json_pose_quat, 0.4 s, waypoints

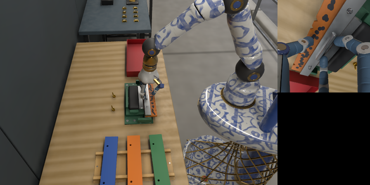R 468 150 63, 5 2 -100, 92 39 5, 44, tips 0 -30 147, 26 15 146, -26 15 147. Base. Camera 237 869 822, 25 -66 -71, -94 -35 -1
{"arm": {"position": [0.468, 0.150, 0.063], "rotation": [0.015, 0.551, 0.834, 0.023], "gripper": 0.044, "thumb": [0.000, -0.030, 0.147], "index": [0.026, 0.015, 0.146], "middle": [-0.026, 0.015, 0.147]}, "base": [0.000, 0.000, 0.000]}

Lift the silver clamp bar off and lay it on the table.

{"arm": {"gripper": 0.029, "thumb": [0.000, -0.020, 0.148], "index": [0.019, 0.011, 0.147], "middle": [-0.019, 0.011, 0.147]}}
